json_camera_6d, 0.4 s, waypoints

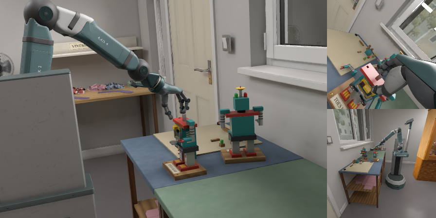R 49 15 1403, 24 92 30, 82 -36 45, 40, tips 15 20 125, 23 74 126, 6 75 122. Base. Camera 557, -8 -97 -22
{"arm": {"position": [0.049, 0.015, 1.403], "rotation": [-0.526, -0.139, 0.839, 0.817, -0.358, 0.452], "gripper": 0.040, "thumb": [0.015, 0.020, 0.125], "index": [0.023, 0.074, 0.126], "middle": [0.006, 0.075, 0.122]}, "base": [0.000, 0.000, 0.000]}

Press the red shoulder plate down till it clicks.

{"arm": {"position": [0.047, 0.029, 1.407], "rotation": [-0.524, -0.145, 0.840, 0.828, -0.317, 0.462], "gripper": 0.039, "thumb": [0.015, 0.020, 0.125], "index": [0.023, 0.074, 0.126], "middle": [0.007, 0.075, 0.128]}, "base": [0.000, 0.000, 0.000]}
